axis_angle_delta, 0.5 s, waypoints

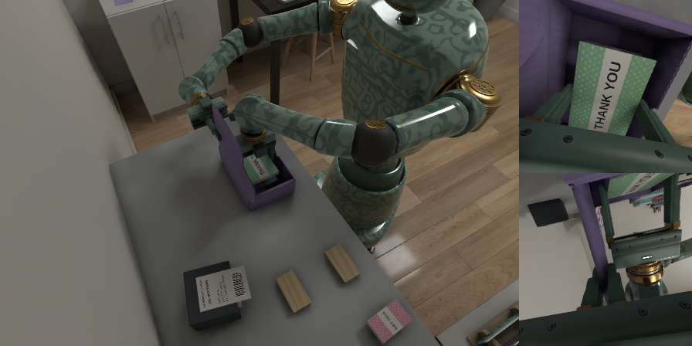R 624 -59 160, -1 100 0, -100 -1 -1, 8. L 554 4 60, -1 0 -100, -100 1 1, 88. Base. Camera 781 513 799, -24 -52 -82, -89 46 -3

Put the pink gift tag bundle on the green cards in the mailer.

right position: 0.0 0.0 0.0; rotation: -0.14 0.96 0.22 0.1; gripper: 0.0
left position: 0.0 0.1 -2.9; gripper: 10.2
base: 0.0 0.0 0.0
